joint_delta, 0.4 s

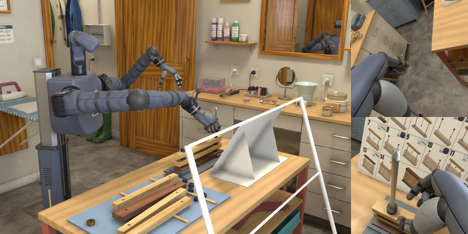R joints 97 10 -103 74 57 -62 112, 691 47 139, 19 40 -90, 90 -43 0, 19, tips 15 23 124, 15 71 126, 6 43 74, -10 40 64, -22 40 58. L joints 15 78 26 116 81 -99 20, 418 446 278, 0 0 -100, -100 0 0, 96, tips 15 12 123, 21 -106 124, 4 -106 125, -13 -107 122, -28 -104 102. Torso joints 676. Base. Camera 760 -1720 687, -14 96 -26, 99 14 0

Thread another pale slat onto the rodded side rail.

R507513504517506491496499t500500500i500500500m500500500r500500502l501500501 L500500500501500500501500 B500500500
